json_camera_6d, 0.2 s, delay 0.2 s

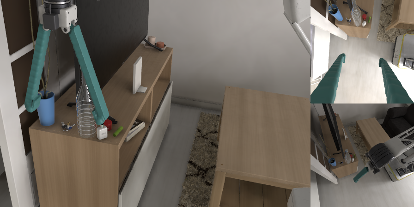R -258 25 996, -6 87 50, 97 16 -17, 189. Camera 840, 6 -87 -49
{"arm": {"position": [-0.258, 0.025, 0.996], "rotation": [0.231, -0.473, 0.851, 0.971, 0.163, -0.173], "gripper": 0.189}}

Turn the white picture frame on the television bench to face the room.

{"arm": {"position": [-0.203, -0.010, 1.067], "rotation": [0.231, -0.467, 0.854, 0.971, 0.165, -0.172], "gripper": 0.134}}
